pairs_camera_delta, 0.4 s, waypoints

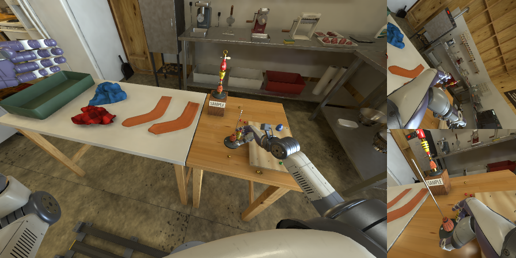R 211 36 695, -73 26 64, 33 -68 65, 54, tips 15 1 124, 15 97 126, 6 43 74, -10 40 66, -22 39 59. L -293 -146 258, 97 -22 11, 22 56 -80, 96, tips 15 12 123, 21 -106 124, 4 -106 125, -13 -107 122, -28 -104 102. Camera 1387, 0 -69 -73

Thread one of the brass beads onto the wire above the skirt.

R: position x=+17 y=+13 z=-30 rotation rx=-0.2 ry=+0.0 rz=-4.6 grip=-26 thumb thumb_x=+1 thumb_y=+18 thumb_z=-17 index index_x=+1 index_y=-20 index_z=-18 middle middle_x=+0 middle_y=+0 middle_z=+0 ring ring_x=+0 ring_y=+0 ring_z=+0 little little_x=+0 little_y=+0 little_z=+0 | L: position x=+1 y=+0 z=+0
